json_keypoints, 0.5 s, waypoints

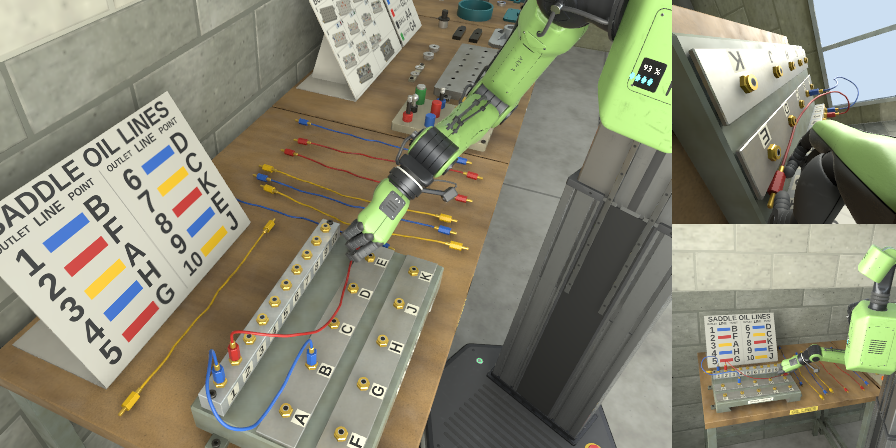R 389 -294 65, 32 -54 -78, 86 51 0, 9, tips 17 29 107, 18 63 108, 7 44 66, -10 41 58. Base. Camera 872 187 706, -51 -55 -65, -75 66 3
{"arm": {"points": [350.6, -230.0, 158.7, 376.7, -301.8, 65.0, 401.7, -286.9, 65.0], "thumb": [17.3, 29.3, 106.6], "index": [17.8, 63.1, 108.3], "middle": [6.7, 43.7, 65.7], "ring": [-10.2, 41.3, 57.9]}, "base": [0.0, 0.0, 0.000]}

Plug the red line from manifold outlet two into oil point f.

{"arm": {"points": [307.8, -265.5, 162.7, 334.5, -327.8, 63.2, 351.6, -317.4, 63.3], "thumb": [17.9, 31.1, 105.0], "index": [18.2, 57.2, 105.3], "middle": [6.7, 44.7, 62.7], "ring": [-10.3, 42.3, 55.9]}}
